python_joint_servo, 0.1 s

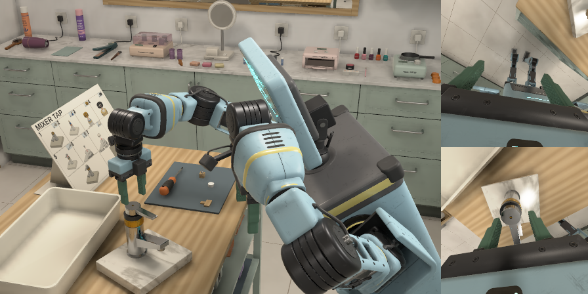R joints 142 28 -97 79 109 -98 98, 566 -162 1076, 0 0 -100, -73 -68 0, 52. L joints 162 41 -81 112 -44 109 -98, 325 169 1212, 0 0 -100, 0 -100 0, 110. Torso joints 381. Base. Camera 516 1082 1825, -13 -89 -45, -99 16 -1
right.servo_j([2.483, 0.484, -1.687, 1.374, 1.907, -1.715, 1.709])
right.gripper.move(0.052)
left.servo_j([2.824, 0.710, -1.409, 1.949, -0.760, 1.901, -1.710])
left.gripper.move(0.110)
torso.move(0.381)
base.move(0.000, 0.000, 0.000)

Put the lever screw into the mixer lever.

right.servo_j([2.501, 0.606, -1.663, 1.484, 1.906, -1.750, 1.639])
left.servo_j([2.824, 0.708, -1.409, 1.949, -0.760, 1.900, -1.708])
